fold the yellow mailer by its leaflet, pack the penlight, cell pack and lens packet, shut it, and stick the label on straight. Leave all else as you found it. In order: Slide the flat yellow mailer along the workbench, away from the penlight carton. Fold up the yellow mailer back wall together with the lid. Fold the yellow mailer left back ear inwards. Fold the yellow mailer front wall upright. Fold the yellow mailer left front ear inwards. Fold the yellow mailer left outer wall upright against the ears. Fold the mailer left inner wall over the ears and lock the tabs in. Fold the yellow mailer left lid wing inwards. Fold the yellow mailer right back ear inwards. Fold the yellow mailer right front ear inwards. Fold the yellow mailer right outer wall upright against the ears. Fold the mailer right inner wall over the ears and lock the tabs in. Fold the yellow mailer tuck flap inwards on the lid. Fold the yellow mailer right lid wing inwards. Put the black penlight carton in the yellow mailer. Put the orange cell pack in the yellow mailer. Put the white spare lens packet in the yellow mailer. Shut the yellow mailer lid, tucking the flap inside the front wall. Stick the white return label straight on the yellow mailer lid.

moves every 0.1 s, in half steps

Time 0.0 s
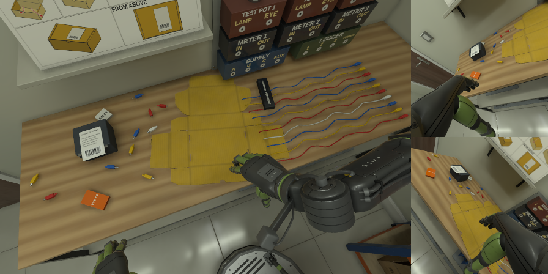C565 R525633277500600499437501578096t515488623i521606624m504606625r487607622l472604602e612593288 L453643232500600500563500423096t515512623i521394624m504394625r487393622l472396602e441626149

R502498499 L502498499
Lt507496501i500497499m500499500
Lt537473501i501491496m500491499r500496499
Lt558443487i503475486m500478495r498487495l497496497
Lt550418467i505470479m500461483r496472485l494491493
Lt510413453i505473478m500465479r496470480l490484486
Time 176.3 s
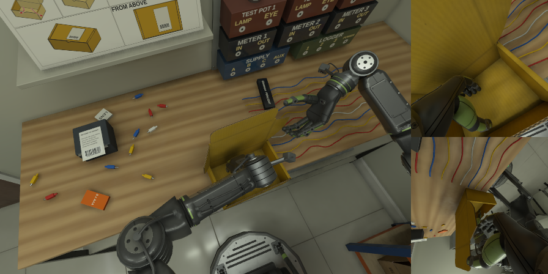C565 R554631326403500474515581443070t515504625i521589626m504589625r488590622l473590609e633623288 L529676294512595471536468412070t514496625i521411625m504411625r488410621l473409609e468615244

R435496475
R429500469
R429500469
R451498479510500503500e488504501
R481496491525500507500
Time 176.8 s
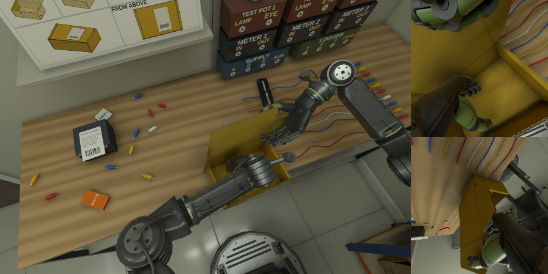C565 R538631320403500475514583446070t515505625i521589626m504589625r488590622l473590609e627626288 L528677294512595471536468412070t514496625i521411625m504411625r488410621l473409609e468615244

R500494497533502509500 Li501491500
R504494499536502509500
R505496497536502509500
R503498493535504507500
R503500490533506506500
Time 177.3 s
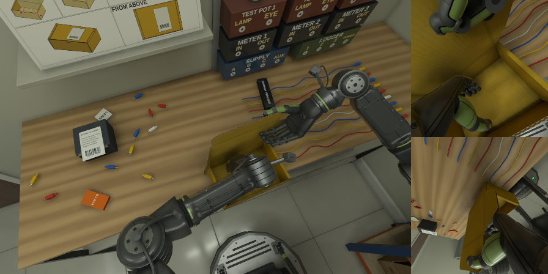C565 R539630319402501478506597477070t516504625i520590626m504589625r487590622l473590609e635628285 L529676294512595471536468412070t514496625i521411625m504411625r488410621l473409609e468615244

R503502490535508507500t499501500m500499500
R503502490535508507500t499507500i501497500m500498500
R504504492533510506500t498512500i502495500m500497500
R502504496525508504500t498513500i503494500m500497500
Rt497508500i504496500m500499500
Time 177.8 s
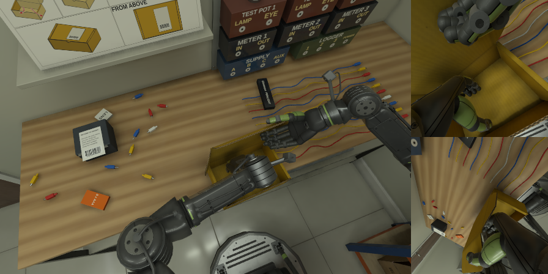C565 R541631316401500484500600501061t519511625i517588625m504587625r487590622l473590609e643631280 L529676294512595471536468412070t514496625i521410625m504411625r488410621l473409609e468615244

Rt496502500i504498500
R498502504504502499500t496498500i504499500m500501500
R500502503t496497500i504500500m500502500
R502504499514506500500t496498500
R504508495528512502500t496498500 Li501492500
R505512494535516505500
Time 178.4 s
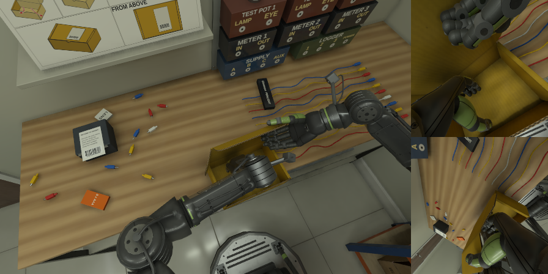C565 R541632316401501487499599510065t519507625i517586625m504588625r488590622l473590609e646632277 L529676294512595471536468412070t514496625i521410626m504411625r488410621l473409609e468615244

R505516494537518503500t496503500i504500501m500496500r500490500l499494501
R505518497537518501500t496503500l499492500 Li501493499
R503522498536518499500i504503500
R503534498527518500500
R503546498516520501500
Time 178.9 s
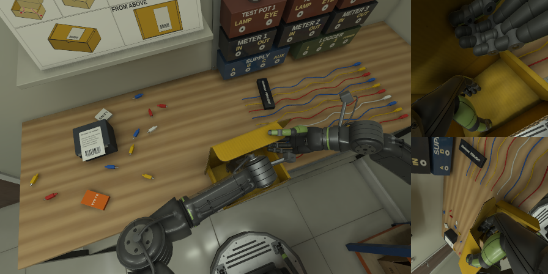C565 R542636314400500502501592538060t518507625i519579625m504584625r488580622l472582609e653636269 L529676294512595471536468412070t514496625i521410626m504411625r488410621l473409609e468615244

R500550500497516500500 Li501493499
R495548503478510501500
R492544506468504500500t497506500 Li501494499
R490536507464502501500
R492526506473500500500
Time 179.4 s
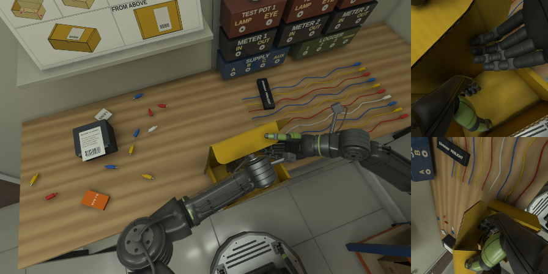C565 R541646315400499509501598521072t517498624i521585625m504584625r488580622l472582609e651641267 L529676294512595471536468412070t514496625i521410625m504411625r488410621l473409609e468615244

R496514501 Li501494499
R505496497508500497500t499506500i500504500m500505500r500510500l500508500
R514478492524502495500t499507500l501507500
R527470493522500497500
R538470498t500506501
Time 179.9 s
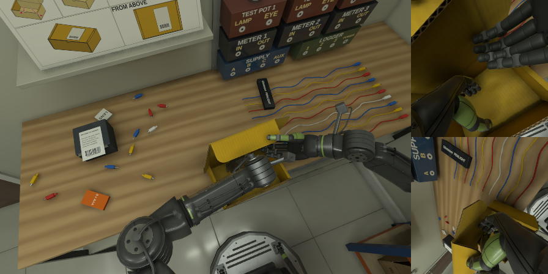C565 R544643314400500509503596529072t514502624i521589625m504589625r487590622l473589609e654639266 L528677294512595471536468412070t514496625i521411625m504411625r488410621l473409609e468615244

R547478504492494499500t500506501l500501500 Li500494500
R551488510480488499500
R554492513474484501500l499501500 Lm500499501
R552494512473482500500t501503500l500501500 Li500494501
R541494506491482501500t501500500e519478499
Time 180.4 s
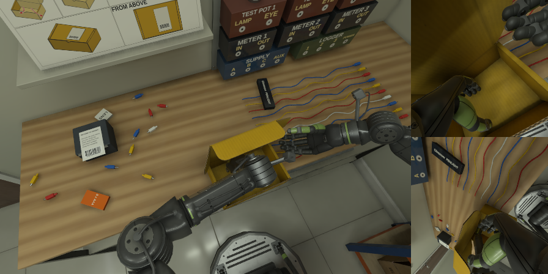C565 R558640316400501498501599513067t515508625i521589625m504589625r488590622l472591609e663630266 L529676294512595471536468412069t514496625i521411625m504411625r488410621l473409609e468615244

R528500498515482504500t500497500 Li501494500m500498500
R521504492530482504500
R520504491533482506500
R519504489533482506500 L498512494493500497500
R520504491532482504500
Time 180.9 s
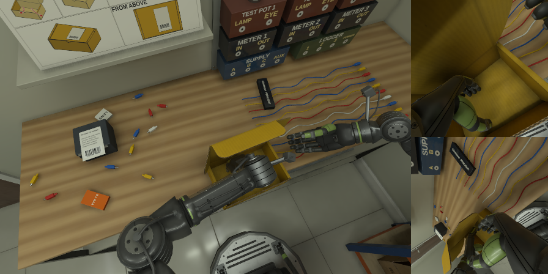C565 R565640314402499481493593535070t515505625i521589625m504589625r488590622l473590609e668629261 L529676294513595471536468412070t514496625i521411626m504410625r488410621l473409609e468615244

R520504491532482504500
R519506492533484506500
R519504492533484506500 Lm500499500
R520504491532482504500 Li501493500
R520504491532482504500 Li501493499
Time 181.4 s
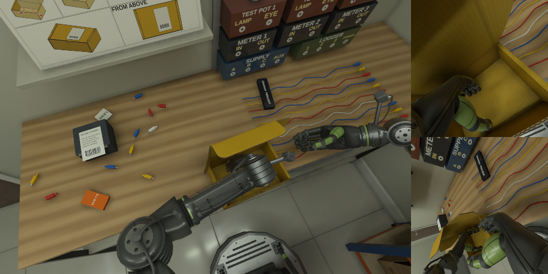C565 R571642312406503467482579559070t515505625i521589625m504589625r488590622l473590609e672630255 L529676294513595470536468412070t514496625i521411626m504411625r488410621l473409609e468615244

R519504492532482504500
R517504493533482506500 Li502492499
R515504494533482506500
R513508501532482507500 Lm500500501
R507510510531482510500
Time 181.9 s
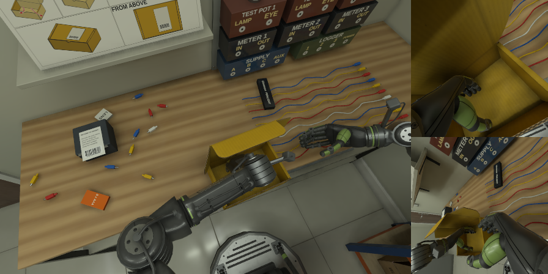C565 R577644310413512453466554577070t515505625i521589625m504589625r488590622l473590609e671634251 L528676294513595470536468412070t514496625i521411625m504410625r488410621l473409609e468615244

R504514517530480511500 L500512493493500497500
R503514518530480511500
R503512518530482511500
R504512517531482510500
R504512517531480510500 Lm499500500
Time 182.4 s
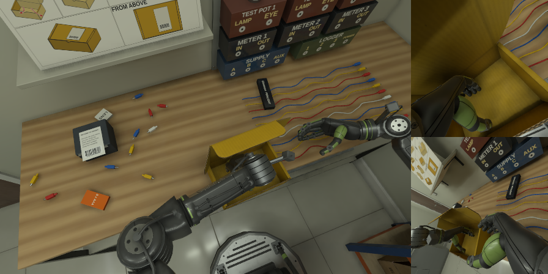C565 R579649314421519442447526581070t515505625i521589625m504589625r488590622l473590609e662642254 L528676294513594470536467413070t514496625i521411625m504410625r488410621l473409609e468615244

R503512518530480511500
R503512518530482511500 Li501491499
R504512517531482510500
R504512517531480510500
R501512519530480511500
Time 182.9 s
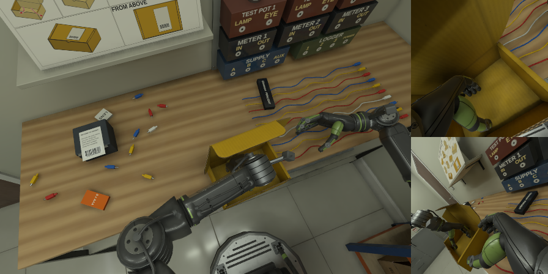C565 R581653319430529435431497573070t515505625i521589625m504589625r488590622l473590609e651645262 L529676294513594470536467413070t514496625i521411625m503410625r488410621l473409609e468615244

R481508538522486507500
R455504564512494504500 L500512493492500499500i501491500
R441500544506498501500 Lm501500501
R441498500
R459498466500498497500
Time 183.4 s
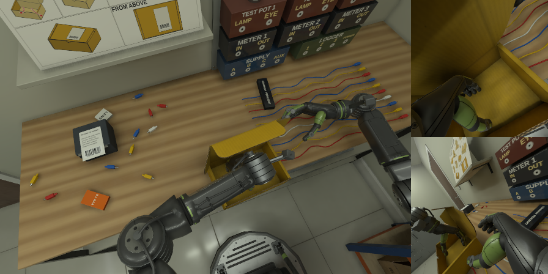C565 R570655328433534434427486567070t515505625i521590625m504589625r488590622l473590609e637643273 L528676295513594469536466413069t514496625i521412626m504411626r488410621l473409609e468615244

R478498455500498500500
R494498453500498500500
R505500452500496500500 Lm500500499
R504500450i500498501 Li502490498
R493498449i501496501e527512469
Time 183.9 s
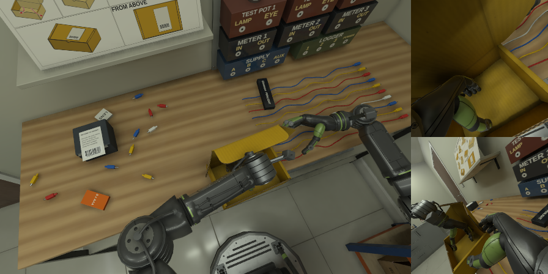C565 R568655316435534432425486565072t515505625i520593625m504590625r488590622l473590609e643649264 L529676295513594469536466413069t514496625i521411626m504411625r488410621l473409609e468615244

R480498451500500500500i501494501 L499514491
R469498453500504500500
R463498462500508500500i502493501
R460500472498510501500
R462500481500514500500
